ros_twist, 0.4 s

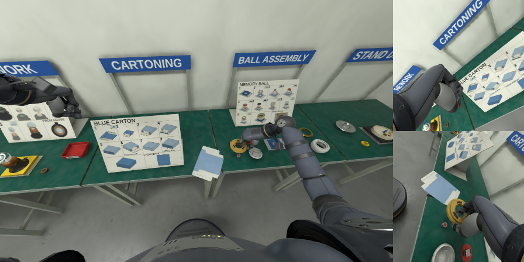R 483 -307 121, 0 0 -100, 40 91 0, 7, tips 16 32 124, 15 63 125, 7 45 63, -10 43 56, -22 42 51. L 489 356 409, 4 4 -100, -100 5 -4, 0, tips 21 -44 80, 17 -48 125, 6 -43 75, -10 -40 66, -22 -39 60. Base. Head -6 50. Camera 126 -8 712, 64 -7 -77, -10 -99 0

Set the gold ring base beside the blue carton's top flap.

right_twist: {linear: {x: 0.064, y: 0.134, z: -0.030}, angular: {x: 0.00, y: -0.01, z: -0.66}}
right_gripper: {position: 0.000}
right_thumb: {thumb_x: 0.000, thumb_y: 0.000, thumb_z: 0.000}
right_index: {index_x: 0.000, index_y: 0.000, index_z: 0.000}
right_middle: {middle_x: 0.000, middle_y: 0.000, middle_z: 0.000}
right_ring: {ring_x: 0.000, ring_y: 0.000, ring_z: 0.000}
right_little: {little_x: 0.000, little_y: 0.000, little_z: 0.000}
left_twist: {linear: {x: 0.039, y: -0.156, z: -0.127}, angular: {x: 0.38, y: -0.39, z: -0.43}}
left_gripper: {position: 0.000}
left_thumb: {thumb_x: 0.000, thumb_y: 0.000, thumb_z: 0.000}
left_index: {index_x: 0.000, index_y: 0.000, index_z: 0.000}
left_middle: {middle_x: 0.000, middle_y: 0.000, middle_z: 0.000}
left_ring: {ring_x: 0.000, ring_y: 0.000, ring_z: 0.000}
left_little: {little_x: 0.000, little_y: 0.000, little_z: 0.000}
cmd_vel: {linear: {x: 0.000, y: 0.000}, angular: {z: 0.000}}
head: {pan: 0.00, tilt: 0.00}
